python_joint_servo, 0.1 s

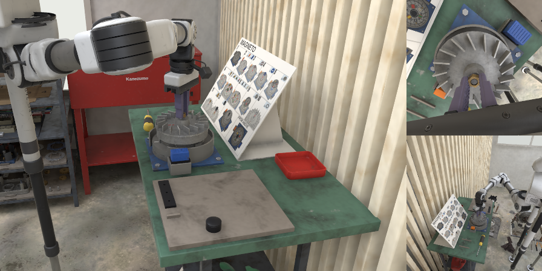R joints 47 105 -87 130 -77 83 110, 586 120 114, 0 0 -100, -46 -89 0, 18. Torso joints 663. Base. Camera 636 -889 519, 1 90 -43, 100 0 2
arm.servo_j([0.820, 1.828, -1.523, 2.262, -1.341, 1.444, 1.912])
arm.gripper.move(0.018)
torso.move(0.663)
base.move(0.000, 0.000, 0.000)

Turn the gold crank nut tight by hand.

arm.servo_j([0.821, 1.885, -1.551, 2.258, -1.312, 1.388, 2.427])
arm.gripper.move(0.000)
